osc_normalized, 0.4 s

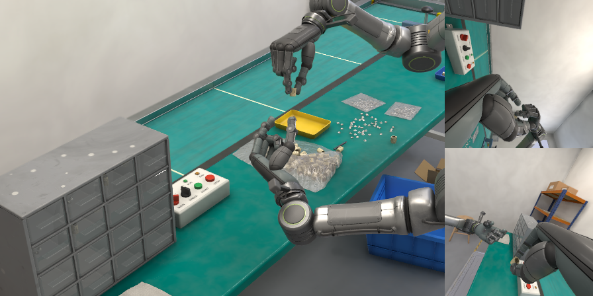R 612 -269 331, 12 40 -91, 78 53 33, 3, tips 18 39 148, 19 67 150, 8 53 76, -12 50 68, -26 49 62. L 654 -106 319, -33 -69 64, -74 62 28, 24, tips 18 -27 148, 18 -84 149, 7 -52 89, -12 -48 79, -25 -46 71. Camera 778 1273 1050, 0 -87 -50, -100 1 -3

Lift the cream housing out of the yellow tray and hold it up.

[0.130, 0.499, 0.245, 0.121, -0.073, 0.159, 1.00, 0.000, 0.000, 0.000, 0.000, 0.000, 0.000, 0.000, 0.000, 0.000, 0.000, 0.000, 0.000, 0.000, 0.000, 0.000, 0.002, 0.001, -0.001, 0.000, 0.000, 0.000, 0.58, 0.000, 0.000, 0.000, 0.000, 0.000, 0.000, 0.000, 0.000, 0.000, 0.000, 0.000, 0.000, 0.000, 0.000, 0.000]
